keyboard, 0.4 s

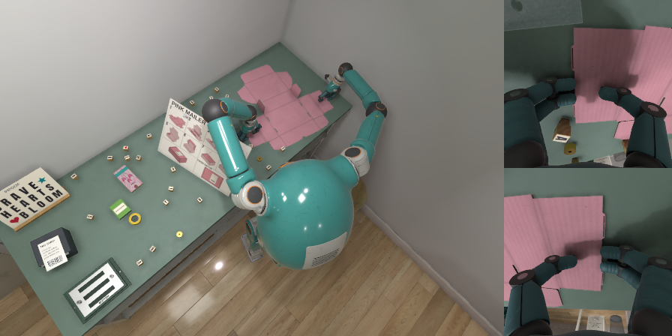R 588 1330 1046, -14 99 -9, 84 17 51, 30, tips 0 -23 129, 12 24 130, -12 24 130. L 155 1331 779, 14 99 8, 84 -16 52, 29, tips 0 23 130, 12 -23 130, -12 -23 130. Base. Camera 2133, 11 91 40, 99 -12 0

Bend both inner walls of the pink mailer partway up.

R> r5 x2 L> r6 x1
